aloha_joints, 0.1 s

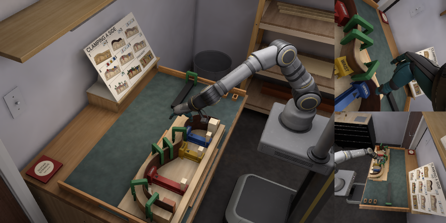R joints -20 31 28 90 -62 46 57, 509 291 176, 11 -26 -96, 95 31 2, 53, tips 13 -6 104, 13 84 105, 5 37 63. Torso joints 590. Base. Camera 158 1141 1105, 32 -65 -69, -90 -45 1
[-0.354, 0.540, 0.482, 1.570, -1.089, 0.805, 0.991, 0.66, 0.013, -0.006, 0.104, 0.013, 0.084, 0.105, 0.005, 0.037, 0.063, 0.590, 0.000, 0.000, 0.000]

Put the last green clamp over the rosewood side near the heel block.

[-0.223, 0.459, 0.456, 1.679, -1.052, 0.703, 0.942, 0.66, 0.013, -0.006, 0.104, 0.012, 0.084, 0.105, 0.005, 0.037, 0.063, 0.590, 0.000, 0.000, 0.000]
